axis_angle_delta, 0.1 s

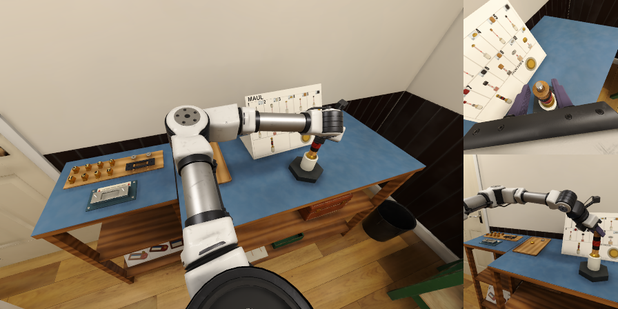R 858 -188 218, 73 -21 -65, -28 -96 0, 43. Base. Head 13 44. Camera 250 19 632, 70 16 -69, 23 -97 0

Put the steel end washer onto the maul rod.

position: -0.7 0.2 0.1
base: 0.0 0.0 0.0
head: -0.1 0.0
